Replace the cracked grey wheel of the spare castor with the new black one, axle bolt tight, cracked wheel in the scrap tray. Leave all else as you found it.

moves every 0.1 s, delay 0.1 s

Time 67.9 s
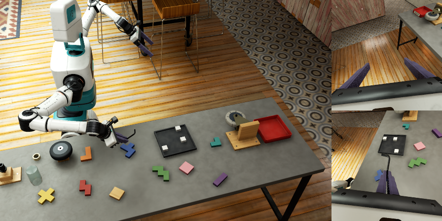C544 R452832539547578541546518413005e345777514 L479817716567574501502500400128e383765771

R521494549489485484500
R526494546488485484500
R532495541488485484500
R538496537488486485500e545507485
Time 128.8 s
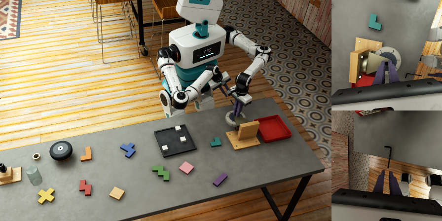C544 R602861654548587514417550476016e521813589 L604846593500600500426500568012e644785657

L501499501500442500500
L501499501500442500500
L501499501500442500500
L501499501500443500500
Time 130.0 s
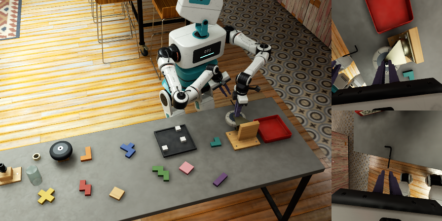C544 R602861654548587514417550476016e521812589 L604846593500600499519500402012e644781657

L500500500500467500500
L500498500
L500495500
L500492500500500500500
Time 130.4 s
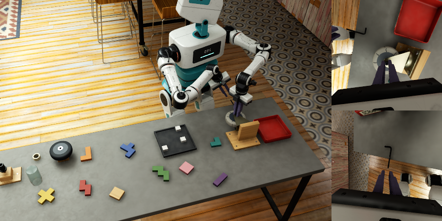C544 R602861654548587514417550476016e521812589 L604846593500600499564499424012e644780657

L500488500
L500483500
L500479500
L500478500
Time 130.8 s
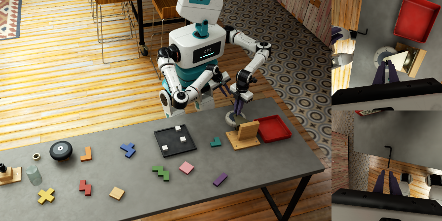C544 R602861654548587514417550476016e521812589 L604839593500600499565499424012e643777658

L500481500
L500485500
L500490500
L499495500
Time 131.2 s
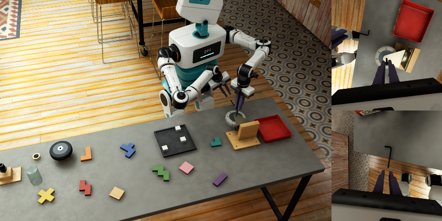C544 R602861654548587514417550476016e521812589 L604832593500600499565499424012e642774658

hold
L500499500
hold
hold
R500489500500500500540 L508498508499507499500
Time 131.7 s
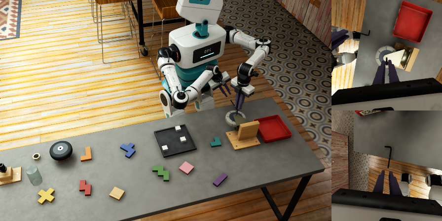C544 R602861654548587514417550476016e521812589 L604831593500600499564499424012e642773658

R500477498499500500540 L518496516497514498500
R499470489494499500540 L527493523495521498500
R498470476488497499540 L532492528494526496500
R496478462482494499540 L535491531495528495500
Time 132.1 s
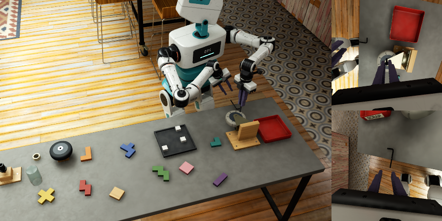C544 R602851651548587509417549472054e522804587 L613829601503600492543492410012e656772669

R495488453478493499540 L535491532495529494500
R495492448476493500540e485474494 L535491531495529493500
R494492447475493501540 L535491531496528492500
R494492448475493503532 L535490531496528491500
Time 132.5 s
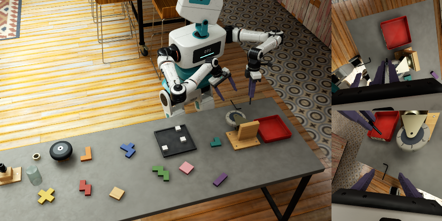C544 R600845633549586489421539452096e517795585 L627825613506598482505482402012e667772684

R494492449475494504500 L534490531496528491500
R495492453477495504500 L535491531497527490500
R495492460481496504500 L535491531497527489500
R496494471486497504500 L535491531497527488500
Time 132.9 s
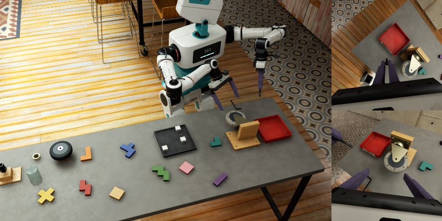C544 R597842611547580463426513434128e511787584 L643821626510595472462478410012e677775705

R497497482491498503500 L535490531497527487500
R499498491 L535490531498527487500
L534491530498526486500
R500500500499501500500 L530492527498523487500
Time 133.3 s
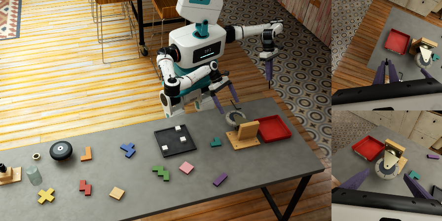C544 R596840601545576453428500431128e509785583 L660816642514591461422486439012e679782735

L526492524499520488500
R500500501500500500500 L520494517499515491500
L513497511499509494500
L506499505500504497500
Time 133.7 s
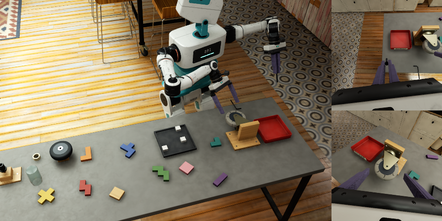C544 R596840602545575452428500431128e510785584 L670813651517587454407498463012e675786749

hold
hold
L500500500
R501501499
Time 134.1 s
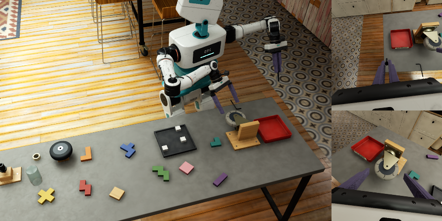C544 R596840602545575452428500431128e510785584 L671813651518587454406500465012e675786749

R504507496e499500499
R507514492
R511519488
R513522486
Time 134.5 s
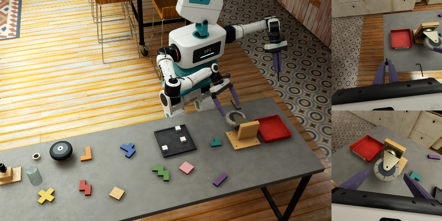C544 R599845598545575452428500431128e510787583 L671813652518587454407500464012e675786749

R512521487
R511517489
R509515491
R507512492
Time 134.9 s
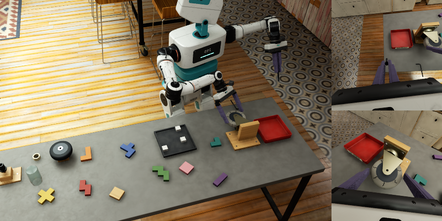C544 R604853594545575452427500431128e512791584 L671813651518587454407500464012e675786749

R505509494
R504506497
hold
hold
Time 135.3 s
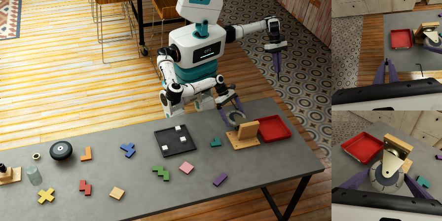C544 R606857591545575452428500431128e512794584 L671813651518587454407500464012e675786749

R500500500500499500460
R500500499500500500460
R500500499500500500460
hold
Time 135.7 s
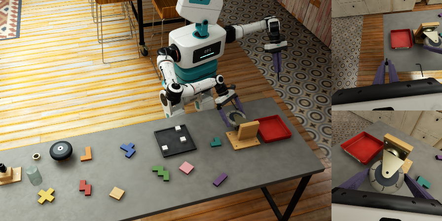C544 R606857591545575452428500431124e512794584 L671813651518587454407500464012e675786749

R500500500500500500460
R499500500500500500490
R499500500500500500490
R499500500500500500490
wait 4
R498499504501501500500
R496499508
